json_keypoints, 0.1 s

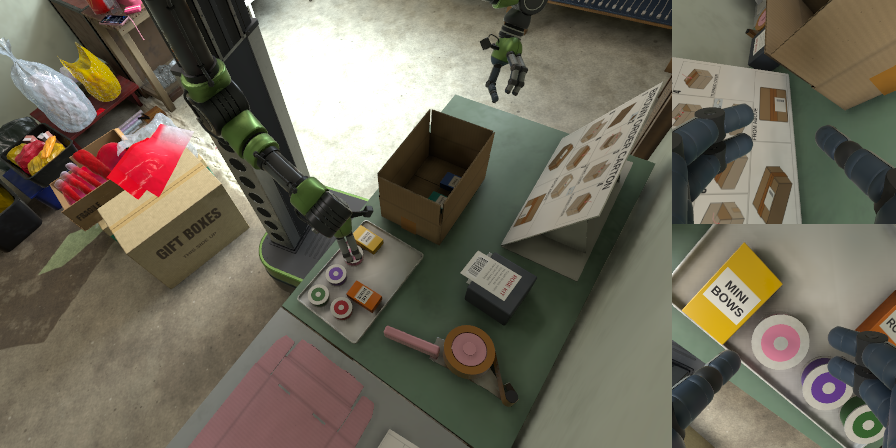R 361 -264 78, 15 1 -99, 60 -79 9, 62, tips 0 -40 145, 12 39 147, -12 39 146. L 589 239 206, 25 -87 -43, -61 20 -76, 44, tips 0 31 145, 12 -29 146, -12 -30 146. Base. Camera 698 -684 1007, -36 41 -84, 88 44 -16
{"right": {"points": [343.1, -264.4, 196.6, 336.8, -231.4, 74.4, 386.0, -296.2, 81.7], "thumb": [0.0, -40.0, 145.4], "index": [11.5, 38.9, 146.7], "middle": [-11.5, 38.8, 146.5]}, "left": {"points": [559.0, 343.5, 257.1, 569.1, 245.7, 181.4, 608.2, 232.9, 229.9], "thumb": [0.0, 31.2, 145.3], "index": [11.5, -29.5, 146.5], "middle": [-11.5, -29.5, 146.2]}, "base": [0.0, 0.0, 0.000]}

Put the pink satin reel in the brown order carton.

{"right": {"points": [341.0, -267.2, 188.7, 331.8, -235.4, 66.2, 383.6, -299.0, 73.5], "thumb": [0.0, -40.5, 145.4], "index": [11.5, 39.2, 146.7], "middle": [-11.5, 39.1, 146.5]}, "left": {"points": [558.8, 343.8, 257.1, 568.7, 246.0, 181.2, 608.1, 233.0, 230.1], "thumb": [0.0, 31.6, 145.2], "index": [11.5, -29.9, 146.7], "middle": [-11.5, -29.8, 146.3]}}
